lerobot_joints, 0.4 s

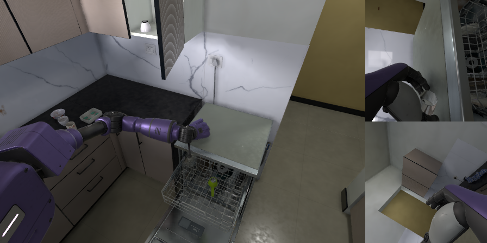R joints 38 33 -15 137 -133 48 -68, 651 -106 1442, 12 98 17, 99 -13 2, 168, tips 26 -19 216, 37 182 218, 7 183 219, -22 184 213, -49 181 180. L joints 22 65 -23 94 11 -85 28, 656 965 878, -33 62 -71, -89 -47 0, 84, tips 26 -28 218, 41 -140 219, 11 -136 219, -17 -71 111, -38 -69 102. Torso joints 489. Camera 680 -138 1949, -8 76 -65, 100 8 -2
{"right_j1.pos": 37.7, "right_j2.pos": 32.7, "right_j3.pos": -14.9, "right_j4.pos": 137.1, "right_j5.pos": -132.6, "right_j6.pos": 48.0, "right_j7.pos": -68.1, "right_grip.pos": 100, "right_thumb_x.pos": 26.2, "right_thumb_y.pos": -18.5, "right_thumb_z.pos": 216.2, "right_index_x.pos": 36.8, "right_index_y.pos": 182.3, "right_index_z.pos": 218.3, "right_middle_x.pos": 7.0, "right_middle_y.pos": 183.1, "right_middle_z.pos": 219.3, "right_ring_x.pos": -21.9, "right_ring_y.pos": 183.8, "right_ring_z.pos": 212.8, "right_little_x.pos": -49.1, "right_little_y.pos": 180.7, "right_little_z.pos": 180.0, "left_j1.pos": 22.3, "left_j2.pos": 64.9, "left_j3.pos": -23.1, "left_j4.pos": 94.0, "left_j5.pos": 11.4, "left_j6.pos": -85.0, "left_j7.pos": 28.1, "left_grip.pos": 50, "left_thumb_x.pos": 26.3, "left_thumb_y.pos": -28.3, "left_thumb_z.pos": 217.7, "left_index_x.pos": 40.8, "left_index_y.pos": -140.4, "left_index_z.pos": 218.9, "left_middle_x.pos": 10.6, "left_middle_y.pos": -135.6, "left_middle_z.pos": 219.2, "left_ring_x.pos": -17.3, "left_ring_y.pos": -71.2, "left_ring_z.pos": 110.9, "left_little_x.pos": -37.9, "left_little_y.pos": -69.1, "left_little_z.pos": 101.7, "t1.pos": 489.4}

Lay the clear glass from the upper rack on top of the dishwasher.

{"right_j1.pos": 37.8, "right_j2.pos": 32.7, "right_j3.pos": -15.0, "right_j4.pos": 137.1, "right_j5.pos": -132.7, "right_j6.pos": 48.1, "right_j7.pos": -68.1, "right_grip.pos": 100, "right_thumb_x.pos": 26.1, "right_thumb_y.pos": -18.5, "right_thumb_z.pos": 216.2, "right_index_x.pos": 36.9, "right_index_y.pos": 182.3, "right_index_z.pos": 218.3, "right_middle_x.pos": 6.9, "right_middle_y.pos": 183.1, "right_middle_z.pos": 219.3, "right_ring_x.pos": -22.0, "right_ring_y.pos": 183.8, "right_ring_z.pos": 212.8, "right_little_x.pos": -49.1, "right_little_y.pos": 180.7, "right_little_z.pos": 180.0, "left_j1.pos": 13.8, "left_j2.pos": 70.3, "left_j3.pos": -12.2, "left_j4.pos": 93.4, "left_j5.pos": 28.2, "left_j6.pos": -75.2, "left_j7.pos": 30.8, "left_grip.pos": 49, "left_thumb_x.pos": 26.2, "left_thumb_y.pos": -27.8, "left_thumb_z.pos": 217.7, "left_index_x.pos": 43.0, "left_index_y.pos": -139.3, "left_index_z.pos": 220.4, "left_middle_x.pos": 10.5, "left_middle_y.pos": -135.7, "left_middle_z.pos": 219.1, "left_ring_x.pos": -17.2, "left_ring_y.pos": -70.0, "left_ring_z.pos": 115.5, "left_little_x.pos": -36.9, "left_little_y.pos": -68.1, "left_little_z.pos": 103.7, "t1.pos": 489.3}
